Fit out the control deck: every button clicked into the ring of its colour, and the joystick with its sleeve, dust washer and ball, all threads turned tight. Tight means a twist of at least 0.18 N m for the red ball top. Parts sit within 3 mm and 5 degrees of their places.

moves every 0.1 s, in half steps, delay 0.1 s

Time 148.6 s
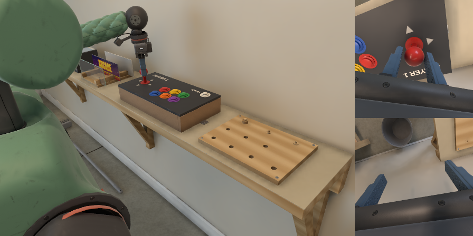C529 R604546355500600500440500580110e583521234 L457595518500600500473500596041e335570502

L498494498500388500500
L499498496500388500500
L499496496500386500500e508488501
L498496498500386500500
L498492498500380500500
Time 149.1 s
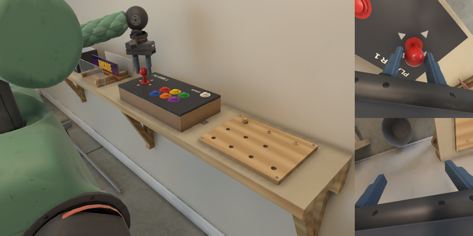C529 R605546355500600500440500580110e583521234 L457595518500600500404500528041e335569502

L500496498500382500500
L500498498500388500500
L498496498500388500500
L499496496500388500500e510492504
L501496496500388500500
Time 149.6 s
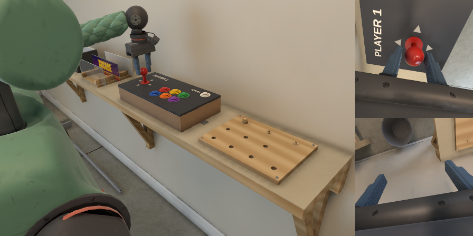C529 R605546355500600500440500580110e583522234 L457595518500600500430500429041e335569502

L501496496502412500500
L498498498500456502500
L498496498500488500500
hold
hold
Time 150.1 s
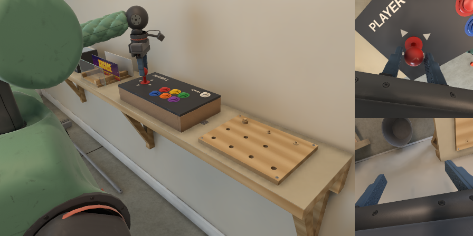C529 R605546355500600500440500580110e583521234 L457595518500600500484500401041e335569502

L501496496500500500490
hold
L500496498
hold
L498496498500526500500
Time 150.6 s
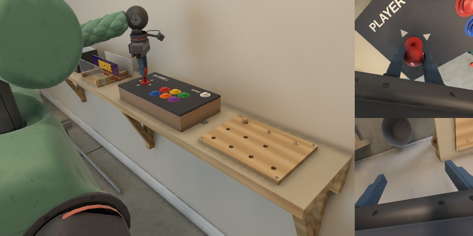C529 R605546355500600500440500580110e583521234 L457595518500600500484500401034e335569502

L498496498500570500500
L498496498500600500500e510492504
L498496498500610500500
L498496498500612500500
L500496498500612500500e508492503
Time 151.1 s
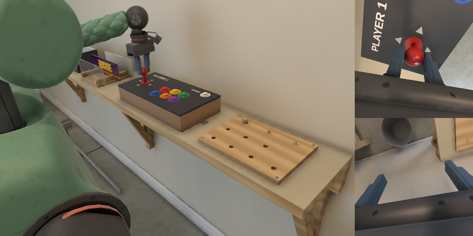C529 R605546355500600500440500580110e583521234 L457595518500600500427500431034e335569502

L500496498500614500500
L500496498500616498500
L500496498500614500500
L500496498500612500500
L500496498500612498500e506490501
